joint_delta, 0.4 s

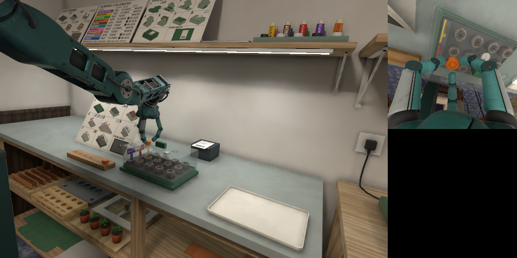R joints -88 58 39 37 -83 111, 34 599 140, 0 -1 -100, 92 -39 0, 35, tips 0 -26 152, 22 13 152, -23 13 152. Torso joints 727. Base. Camera 502 -214 421, -30 93 -24, 94 32 7

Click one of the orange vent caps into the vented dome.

R500502511499490508490t500505500i496498500m504499500
